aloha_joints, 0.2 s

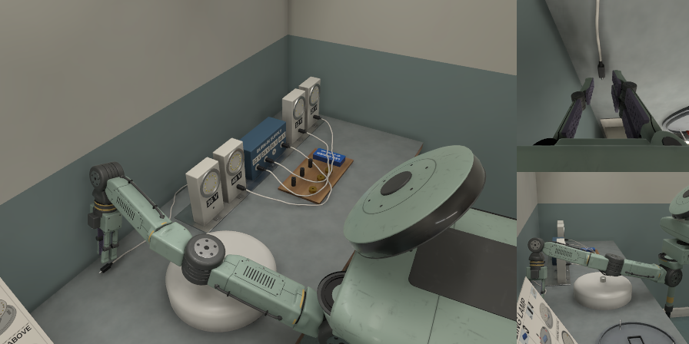R joints -15 107 90 30 -81 -105 -88, 926 59 68, 7 30 -95, -97 24 0, 30. Torso joints 581. Base. Camera 104 588 976, 39 -70 -60, -89 -46 -4
[-0.256, 1.874, 1.573, 0.532, -1.406, -1.839, -1.541, 0.25, 0.581, 0.000, 0.000, 0.000]

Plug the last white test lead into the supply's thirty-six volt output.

[-0.280, 1.847, 1.565, 0.584, -1.399, -1.824, -1.582, 0.25, 0.581, 0.000, 0.000, 0.000]
